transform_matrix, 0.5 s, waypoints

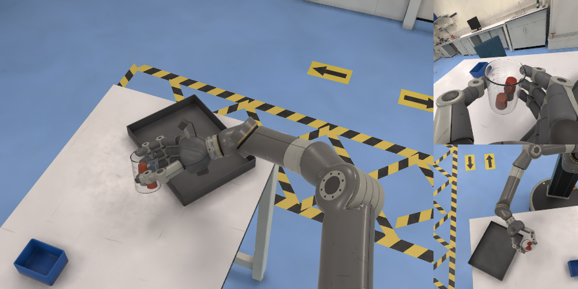R 747 -268 137, 66 69 -29, 60 -72 -36, 62, tips 0 -46 176, 30 37 178, 0 39 178, -30 39 178. Camera 64 260 1196, 42 -50 -75, -77 -63 -1
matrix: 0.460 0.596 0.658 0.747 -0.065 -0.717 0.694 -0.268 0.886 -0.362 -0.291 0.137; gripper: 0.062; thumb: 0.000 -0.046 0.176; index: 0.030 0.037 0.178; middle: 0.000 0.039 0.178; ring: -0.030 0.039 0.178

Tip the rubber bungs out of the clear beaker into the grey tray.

matrix: 0.559 0.274 0.783 0.774 -0.397 -0.741 0.542 -0.375 0.728 -0.614 -0.305 0.130; gripper: 0.048; thumb: 0.000 -0.031 0.173; index: 0.030 0.030 0.177; middle: 0.000 0.030 0.177; ring: -0.030 0.030 0.177
